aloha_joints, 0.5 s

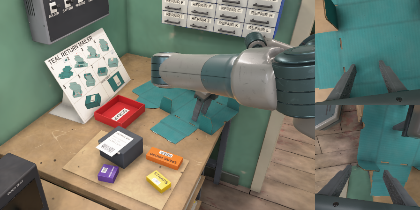R joints 29 41 -40 118 43 -104 -50, 524 -283 86, 16 -5 -99, 98 15 16, 83. L joints 70 -2 -105 77 61 -73 96, 585 -111 17, 20 3 -98, 15 -99 0, 60. Torso joints 841. Base. Camera -111 738 794, 63 -54 -56, -65 -76 2
[1.223, -0.033, -1.836, 1.344, 1.056, -1.277, 1.682, 0.47, 0.510, 0.722, -0.700, 2.065, 0.755, -1.819, -0.871, 0.65, 0.841, 0.000, 0.000, 0.000]

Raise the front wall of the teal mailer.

[1.208, -0.038, -1.845, 1.324, 1.047, -1.262, 1.676, 0.47, 0.561, 0.670, -0.763, 1.893, 0.764, -1.781, -0.908, 0.65, 0.839, 0.000, 0.000, 0.000]
